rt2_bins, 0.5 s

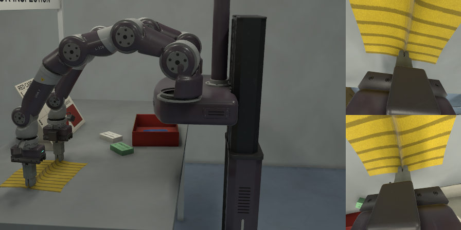R 524 -69 21, 0 0 -100, 100 -10 0, 2. L 544 152 20, 0 0 -100, -100 9 0, 2. Base. Camera 7 1346 580, 6 -96 -26, -100 -7 1

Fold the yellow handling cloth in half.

0 128 128 161 128 128 128 245 128 128 162 128 128 128 244 128 128 128
